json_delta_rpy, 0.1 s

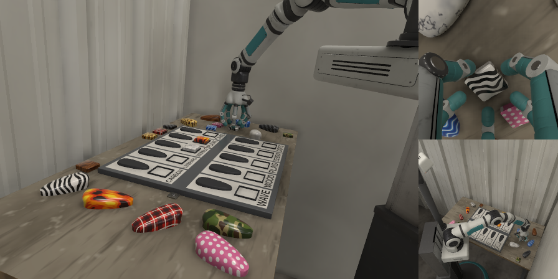R 707 183 28, -1 0 -100, 66 75 0, 60, tips 0 -38 147, 36 -12 147, 22 31 147, -23 31 147, -36 -12 146. Base. Camera -425 639 330, 91 -28 -31, -26 -96 9

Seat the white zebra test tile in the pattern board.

{"arm": {"position": {"x": 0.1, "y": -0.4, "z": -3.8}}}
